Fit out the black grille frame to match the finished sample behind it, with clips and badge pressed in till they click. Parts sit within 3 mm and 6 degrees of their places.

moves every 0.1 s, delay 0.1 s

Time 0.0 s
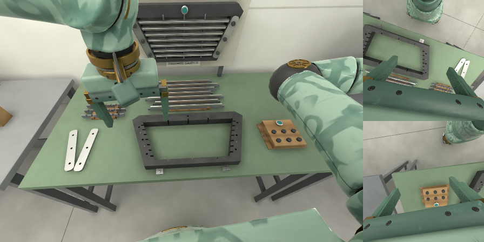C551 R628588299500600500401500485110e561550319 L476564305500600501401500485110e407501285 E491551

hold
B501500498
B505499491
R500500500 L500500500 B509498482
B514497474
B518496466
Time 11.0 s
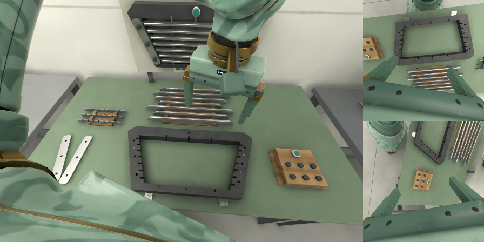C553 R594548264480593531459463584110e614499175 L518563306501600501408500540110e449501327 E523553

R513508483491482489500e504503505
R513507485492484491500e503502504
R513505486493485492500e503502503
R512503487493487493500e503501504
R510502489494489494500e502500504
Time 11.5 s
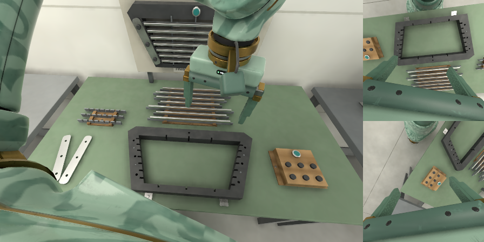C553 R601552254492599510429487569110e616501177 L518563306501600501408500540110e449501327 E523553

R509502491494490495500e502500503
R507501493495492496500e502501503
R506500494496493496500
R504500496498495497500
R503500497499497498500
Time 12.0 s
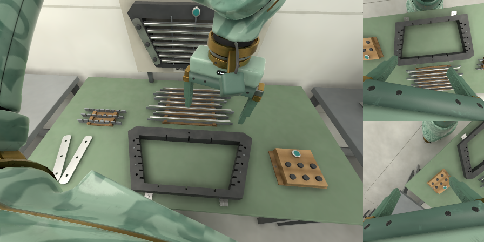C553 R605553250499600501418499558110e616501178 L518563306500600501408500540110e449501327 E523553

R501500498499499499500
hold
hold
R498507509500500500460 L489504504500503500460
R495516520500500500460 L476509510500507500460
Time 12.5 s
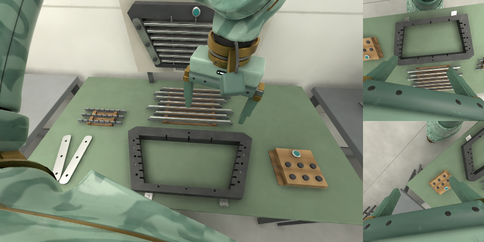C553 R606553250500600500417500556110e617501180 L518563306501600501409500541109e447501327 E523553

R489525530500500500460 L462515516500511500460
R484532536501500500460 L453518520500514500460
R478536536501500501460 L449519521500516500467
R474538532501500501463 L449519521500516501500
R470539527e501495551 L449520521500516501500
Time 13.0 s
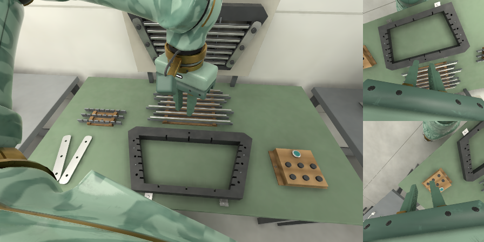C553 R599568266500600499418501557013e620495202 L497572316501600501420501560022e422513329 E523553

R467539522e500499550 L449520521500515501500
R462539517 L449520522500515501500
R460538513e494504553 L449519522500516501500
R460537510501499500500e496516552 L449519521500516501500
R461535509501500499500e497526552 L449519521501516501500
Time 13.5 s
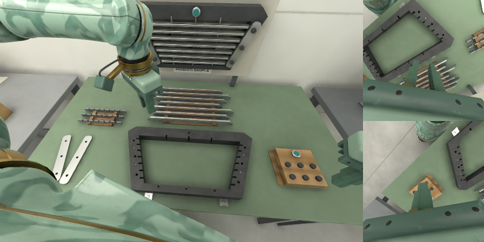C553 R583587276501600499418501557000e618495225 L474581326501600500438500578022e401526322 E523553

R467529507501500500500e499528541 L450519522501515501500
R474522506502500503500e499522527 L449519522500515500500
R486511503e500511511 L449519521500515500500
L449519521501516501500
L449519522501516501500
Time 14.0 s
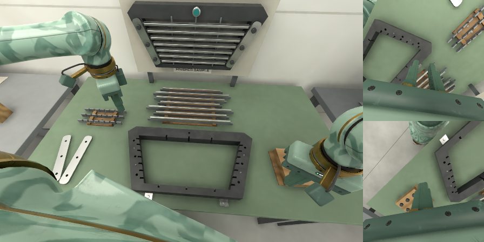C553 R568600279500600500418500557000e617505244 L445592339501600500464500593022e380537302 E523553

R500500500 L449519522500516501500
L450519522500515500500
L450519522501515500500
L449519523501515500500
L451519522501515501500
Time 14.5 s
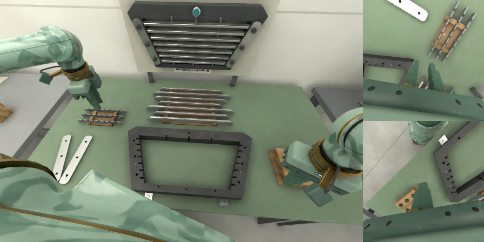C553 R568600280499600500418499557000e617505244 L419602350501600500491500600022e374539293 E523553

L460515518501513501500
L470511513501509500500
L484506507501505500500
L494502503
hold
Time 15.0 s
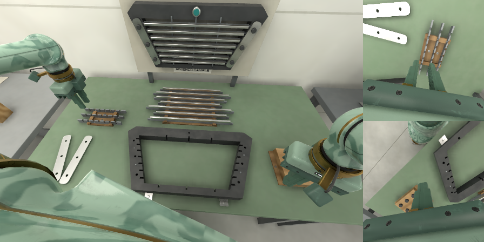C553 R568600280499600500418499557000e617505244 L404609357501600501509499600022e374539292 E523553

hold
hold
hold
L501499500
hold
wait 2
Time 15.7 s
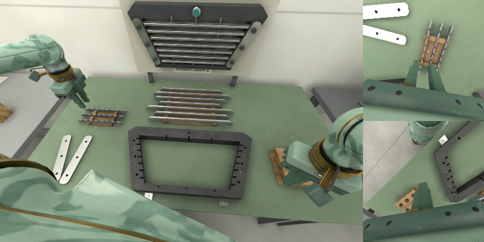C553 R568600280499600500418499557000e617505244 L404608358500600501508499600022e374539292 E523553

R500502499e490489504 L500502499
R501509500e486488507 L500508499e501506501
R500516500e491501507 L500516500e501510502
R500520500e498514505 L500520500e501512503
R501517499e501516502 L500516500e501510502
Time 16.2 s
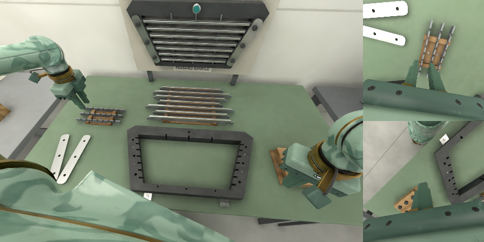C553 R568602278499600500418499557000e613500245 L403610356500600501508499600022e373538291 E523553

R501508499e501509500 L500507500
Re500502499 Le501497501
hold
hold
hold
